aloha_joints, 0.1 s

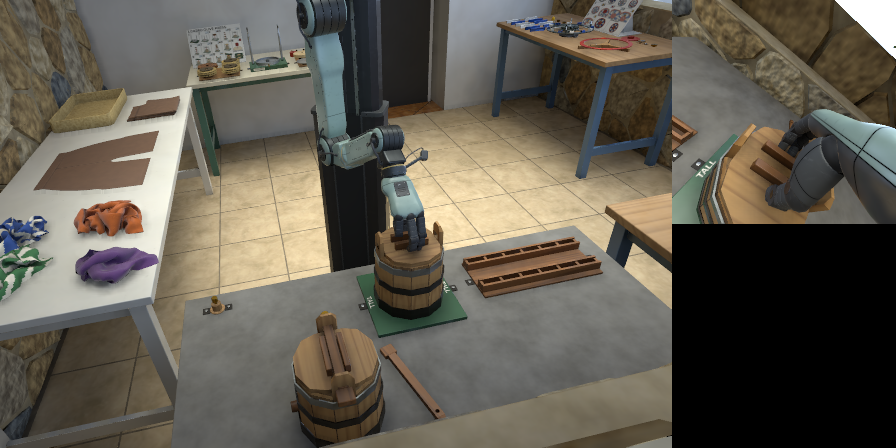R joints -46 -4 125 -10 -85 14, 401 306 210, 0 0 -100, 87 49 0, 58, tips 19 18 149, 31 95 150, 8 95 149, -13 48 77. Torso joints 759. Base. Camera 1387 477 935, -78 -29 -56, -30 95 -8
[-0.802, -0.076, 2.185, -0.177, -1.485, 0.250, 0.50, 0.019, 0.018, 0.149, 0.031, 0.095, 0.150, 0.008, 0.095, 0.149, -0.013, 0.048, 0.077, 0.759, 0.000, 0.000, 0.000]

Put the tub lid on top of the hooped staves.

[-0.802, -0.076, 2.184, -0.178, -1.484, 0.250, 0.49, 0.020, 0.019, 0.149, 0.031, 0.094, 0.150, 0.008, 0.094, 0.149, -0.013, 0.048, 0.079, 0.759, 0.000, 0.000, 0.000]
